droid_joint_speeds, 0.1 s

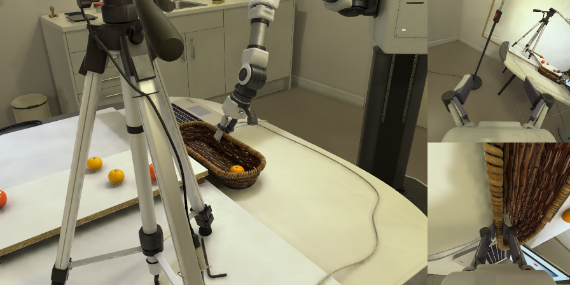R joints 117 47 84 90 33 -6, 513 -666 54, 7 -45 -89, 65 -66 38, 13. L joints 119 46 111 100 -63 21, 581 326 189, 78 -62 -13, -53 -75 41, 96. Torso joints 642. Camera 1636 -461 612, -87 -18 -45, -18 98 -4

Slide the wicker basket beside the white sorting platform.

[0.00, 0.00, 0.00, 0.00, 0.00, 0.00, 0.91, 0.00, 0.00, 0.00, 0.00, 0.00, 0.00, 0.00, 0.000]
